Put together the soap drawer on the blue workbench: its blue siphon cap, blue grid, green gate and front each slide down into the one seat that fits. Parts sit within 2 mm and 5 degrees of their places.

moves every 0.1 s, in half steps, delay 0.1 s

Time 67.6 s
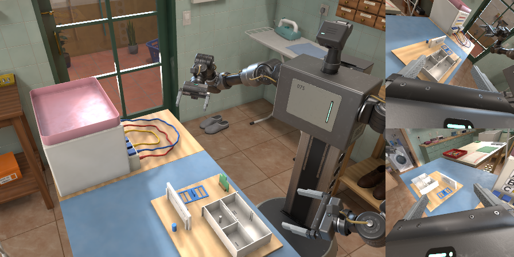C536 R500682545481531407402490517110e531705647 L576685409427533560552470580110e685668399

hold
R500496500 L500496500
R500488500e500488500 L500488500e500488500
R500476500e500476500 L500476500e500476500
R502464500e502464500 L500464500e500464500
R502454500e500456500 L502454500e500456500
R500444500e496446501 L502444500e500450500
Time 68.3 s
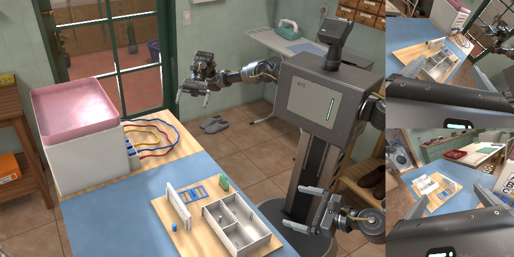C536 R500677545481531407402490517110e531698647 L576679409427533560552470580110e685661399

R500446500e496446501 L500446500e500450500
R500452500e498452501 L500450500e500452500
R500456500e500456500 L500456502e500456500
R500454500e500454500 L500456500e500456500
R500454500e500454500 L500454500e500454500
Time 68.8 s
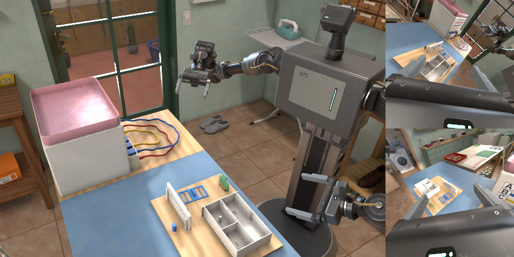C536 R500664545481531407402490517110e530685648 L576666409427533560552470580110e685649399

R502456500e500458500 L500456500e500456500
R500460500e502460500 L500460500e500458500
R500458500e502458500 L500460500e500458500
R500456500e500456500 L500456500e500456500
R500454500e500456500 L500454500e500456500
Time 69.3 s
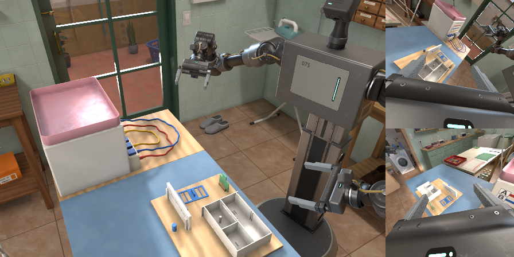C536 R500653545481531407402490517110e530674648 L576656409427533560552470580110e685638399

R500454500e500454500 L502454500e500456500
R500454500e500454500 L500454500e500454500
R502456500e500458500 L500456500e500456500
R502456500e500458500 L500456500e500456500
R500458500e500458500 L500458500e500458500
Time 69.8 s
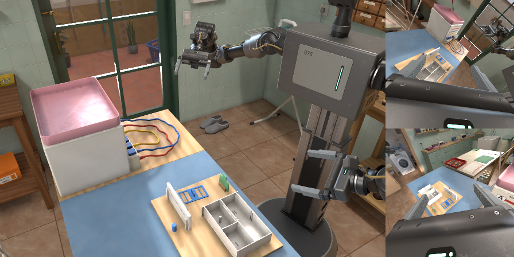C536 R500641545481531407402490517110e530663648 L576644409427533560552470580110e684627399

R500462500e502462499 L500462500e500460500
R500472500e507472498 L500472500e502466500
Re507484498 L500486500
R500496500
hold
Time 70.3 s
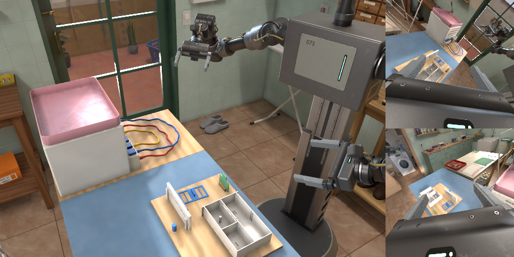C536 R500635545481531407402490517110e531657647 L576638409427533560552470580110e685620399

L500498500
hold
hold
B500500499
B500500493
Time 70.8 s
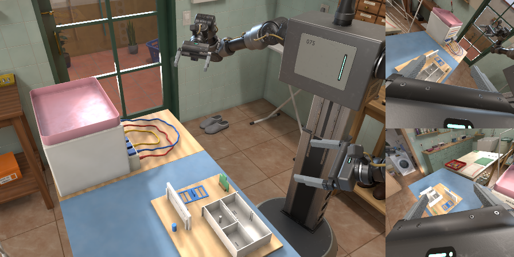C536 R500635545480531407402490517110e531657647 L576637409427533560552470580110e685620399

B500500483
B500500470
R499500506 L497498505 B500500459
B500500449
L497498505 B500500440
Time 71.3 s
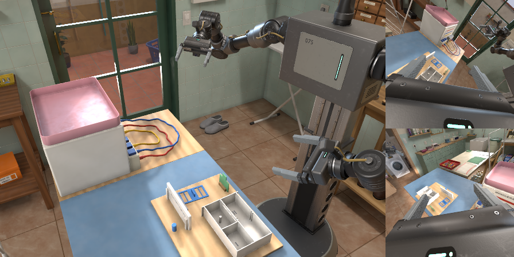C536 R500635563469531410405490529110e543657661 L559637419435533568561470573110e666620396

R500500502 B500500433
R500500502 B500500428
B500500424
L500500502 B500500421
B500500421
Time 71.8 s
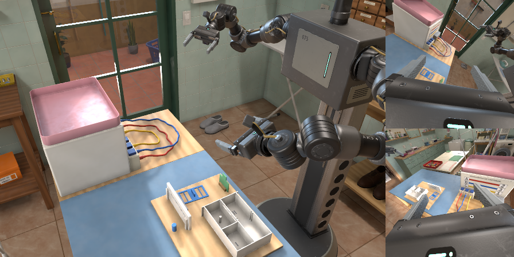C536 R508635603446531422416490553110e576657685 L526637449456533583579470554110e622620398

B500500422
B500500426
L500498498 B500500432
L501498496 B500500438
B500500447
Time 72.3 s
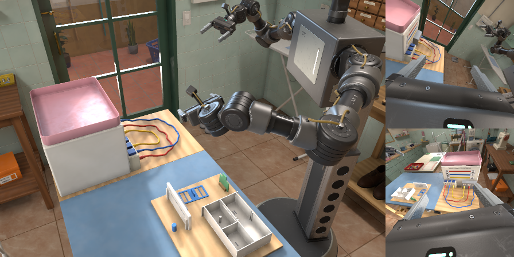C536 R526635639427531439433490574110e614657700 L502637486480533592590470531110e582620410

B500500456
L501500496 B500500466
R499498496 B500500478
L501500494 B500500490
L501500494
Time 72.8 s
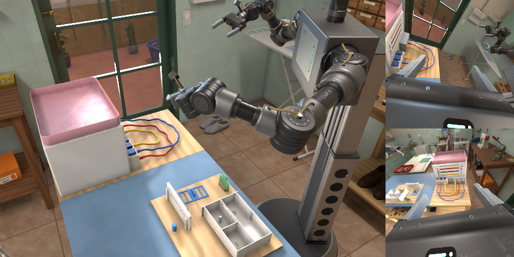C536 R536635652421531447442490581110e630657703 L496637502490534594593470521110e566620419

hold
hold
R500500500
hold
hold
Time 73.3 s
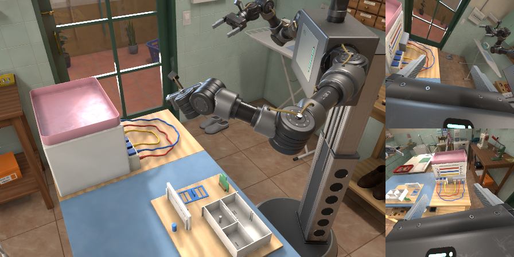C536 R536635652421531447442490581110e630657703 L496637502490533594593470521110e567620418

hold
L499508494499496498460
L497518487497490495460
L494536476492482492460
L492552467489474487460
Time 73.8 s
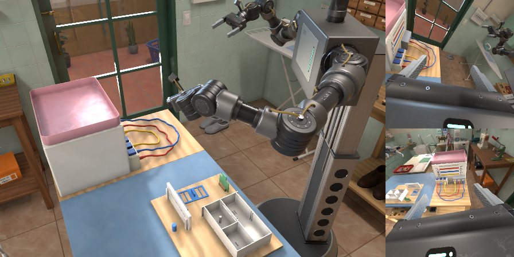C536 R536635652421531447442490581110e630657703 L495641499485536592591468527092e569621417

L492562459487468485460
L490566456487466485460
L489568454487464485500
L491568454485464484500
L491568454485466484500
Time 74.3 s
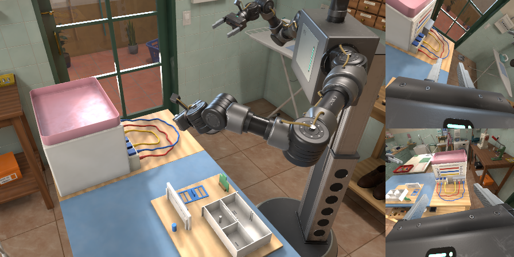C536 R536635651421531447442490581110e630657703 L492657489465549580573461556037e577626411

L491568454485466484500
L493570455485466484500
L493568455485464484500
L493568453488464483500
L493568451488464483500
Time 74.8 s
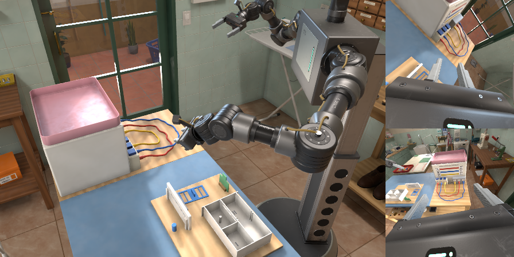C536 R536635652421531447442490581110e630657703 L490675477452564560547461579037e580629409

L493568453485466484500
L493568453485466484500
L495568453485466484500
L495568452485464484500
L495568452485464484500
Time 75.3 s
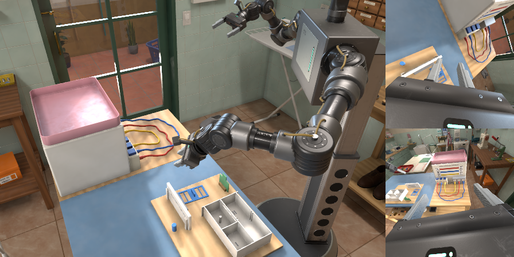C536 R536635652421531447442490581110e630657703 L489692465448577537516466593037e580632411

L495568453486464482500
L497568452486466482500
L497566454485466484500
L497566452485464484500
L497564452485464484500
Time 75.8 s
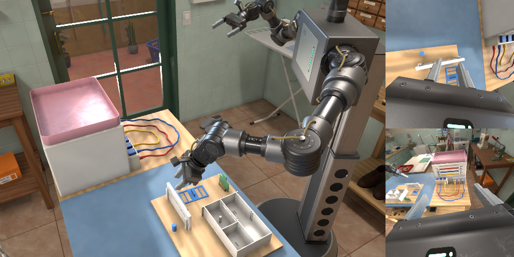C536 R536635652421531447442490581110e630657703 L488709453452587512483478596037e574637416

L499564452485466484500
L501566453486466482500e462516538
L499566452486464482500e458518545
L499562454485466484500e459520548
L501558463487472486500
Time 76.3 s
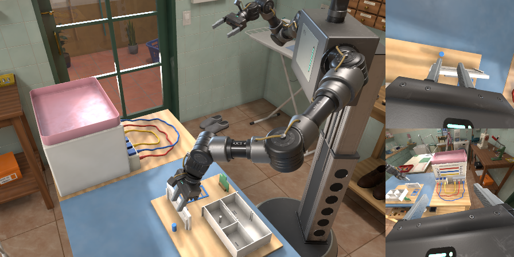C536 R536635652421531447442490581110e630657703 L487725441466593488453493588037e565642426

L501552471490478489500
L498544483495486495500
L498536491
L499522498
L500508498
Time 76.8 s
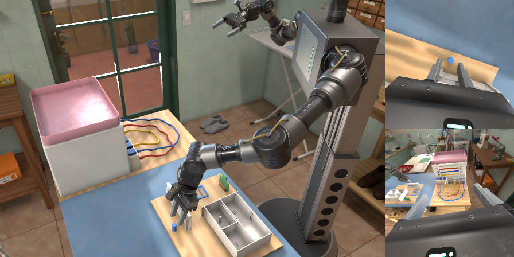C536 R536635652421531447442490581110e630657703 L487736437472594481443500582037e561646433

hold
hold
hold
L494510501498500500500
L490520500
L490532500
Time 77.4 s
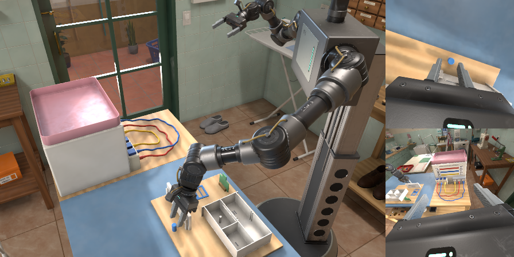C536 R536635652421531447442490581110e630657703 L486738437472594480443500582037e560647435

L490536498
L494536499
L497528497
L499516498
hold
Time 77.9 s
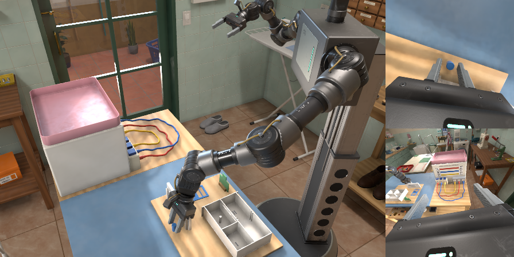C536 R536635652421531447442490581110e630657703 L485745436472594480443501582037e558651440

hold
hold
L500500498500500500462
hold
hold
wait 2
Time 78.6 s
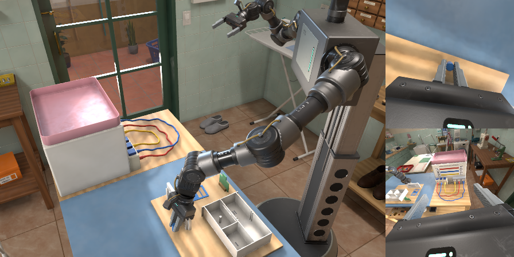C536 R536635652421531447442490581110e630657703 L485745436472594480443500582017e558651440

hold
L500492500
L500478500
L500452500
L502422500
L514406503500504500500
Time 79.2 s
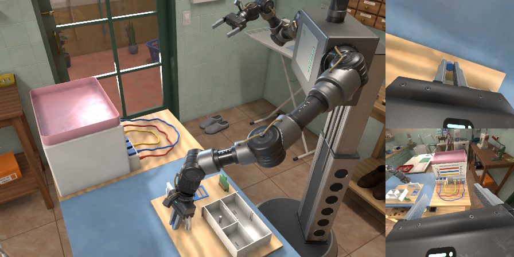C536 R536635652421531447442490581110e630657703 L484739436472594480443500582016e559647435

L531406508500508500500
L559428510500514498500
L587456515500520498500
L609484518500524498500
L618496521502528499500
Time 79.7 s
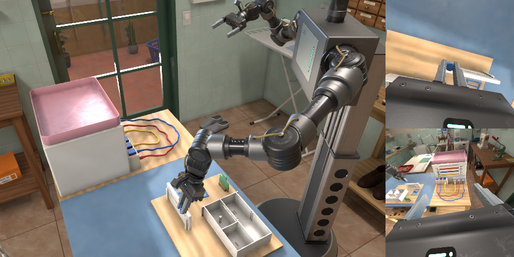C536 R536635652421531447442490581110e630657703 L498721439470594483453501588016e571639419

L618500523502528499500
L614502524502526499500
L598514522500522498500
L570530515500516498500
L541540508502510499500
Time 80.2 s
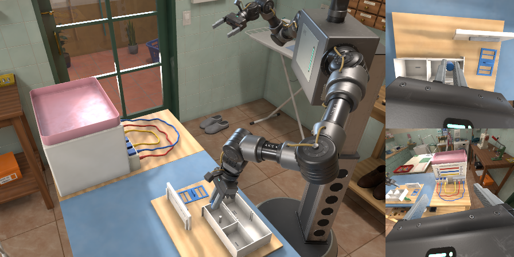C536 R536634652421531447442490581110e630657703 L524722444467594490472501596016e588638408

L516540502e511508497
L504530501500502500500
L500518502
L501510502
hold
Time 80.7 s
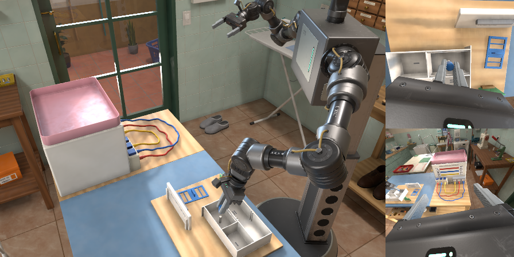C536 R536635651421531447442490581110e630657703 L528730444467594491475500597016e589640408

L500502500
hold
hold
hold
hold
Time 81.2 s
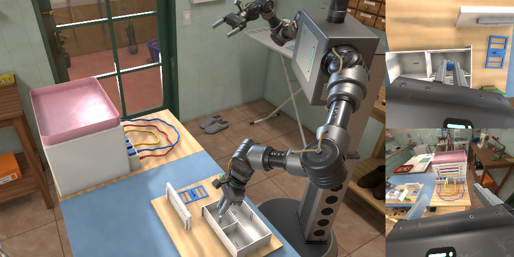C536 R536635651421531447442490581110e630657703 L528730444467594491475500597016e589640408

L500508500
L498516500
L498522500
L500522500
L502520500
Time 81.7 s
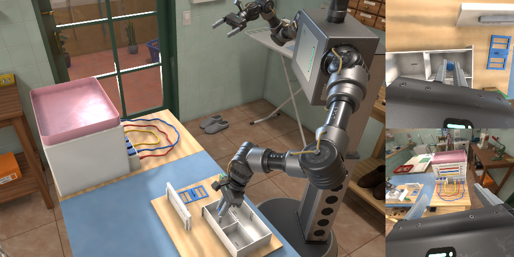C536 R536635652421531447442490581110e630657703 L527734445467594491476500597016e589642408

L500516500
L500510500
L500510500
L502512500
L500516500
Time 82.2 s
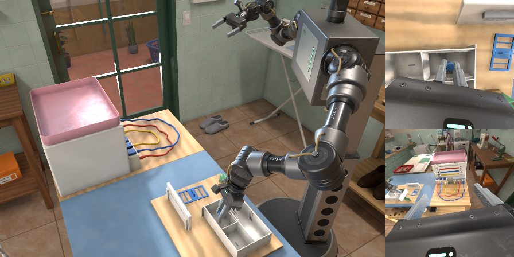C536 R536635652421531447442490581110e630657703 L527738445467594491476500597016e589644409

L500524500
L500530500
L500526500
L500516498
hold
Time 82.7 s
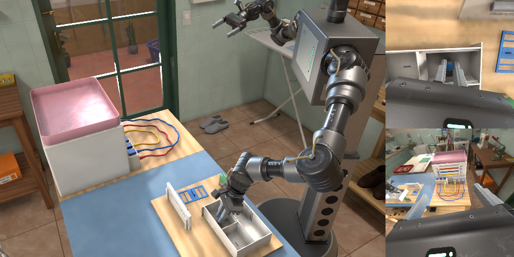C536 R536635652421531447442490581110e630657703 L527743445467594491475500597016e589647410

hold
hold
L500504500500500500521
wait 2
L500502500
hold
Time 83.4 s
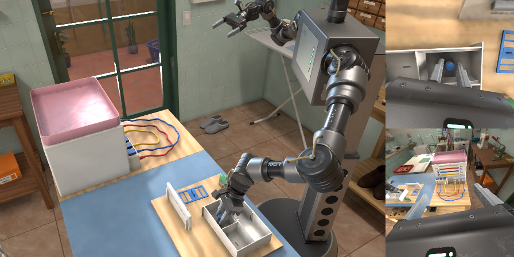C536 R536635652421531447442490581110e630657703 L527744445467594491475500597037e589647410

hold
hold
hold
hold
L500486500
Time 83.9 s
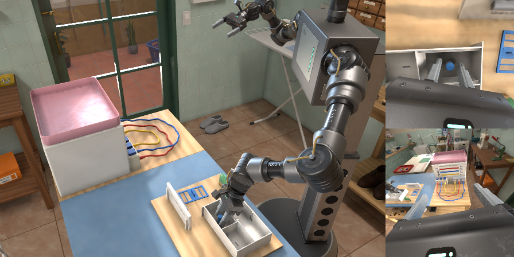C536 R536635652421531447442490581110e630657703 L527743445467594491475500597037e589647410

L502468500
L501444502500502500500
L501432506502506500500
L492442515501516502500
L485466519503524505500
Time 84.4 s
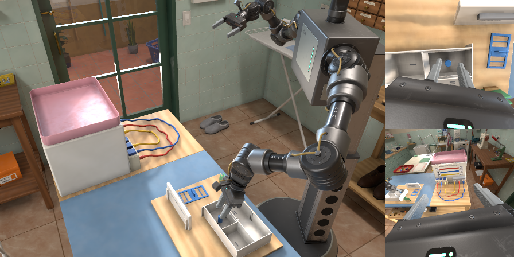C536 R536635652421531447442490581110e630657703 L527731446465594494480499598037e590641407

L477488525504532507500
L474496529504536509500
L473498533506538510500
L473498535506540510500
L473500533506540510500
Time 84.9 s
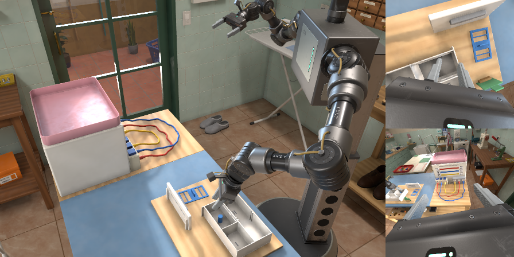C536 R536635652421531447442490581110e630657703 L521729453459591509511495599037e591641407

L475500533505540512500
L475500533505540512500
L475500533506540510500e488502507
L475498533506538510500e484500508
L475498533504538509500
